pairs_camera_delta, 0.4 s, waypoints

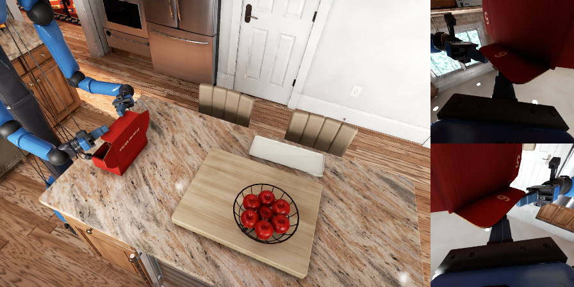R -502 -68 1201, 77 -56 31, -57 -40 72, 0. L -458 -148 1275, 12 62 -78, 95 -29 -9, 0. Base. Camera 1123, 4 -67 -75

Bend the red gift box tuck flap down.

R: position x=+9 y=+33 z=+31 rotation rx=-2.2 ry=+4.2 rz=-3.8 | L: position x=+8 y=+34 z=+31 rotation rx=-2.0 ry=+3.9 rz=-3.7 | base forward=+0 left=+0 turn_left=+0.0
